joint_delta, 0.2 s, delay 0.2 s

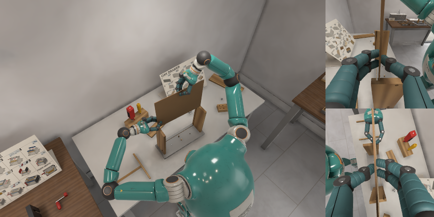R joints 127 64 -43 91 122 -101 84, 414 -84 523, 13 50 -86, 98 -17 6, 0, tips 0 -15 143, 12 -1 143, -12 -2 143. L joints 70 71 -32 112 143 -53 34, 428 54 335, -12 -96 -25, -99 13 -2, 0, tips 0 7 144, 12 -6 146, -12 -6 146. Torso joints 430. Base. Camera -147 450 1403, 48 -36 -80, -61 -79 -2

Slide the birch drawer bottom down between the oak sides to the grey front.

R502499500489498494492501t500530484i500473479m500470475 L507495497495497499503500t500463470i500532479m500532479 B500500500
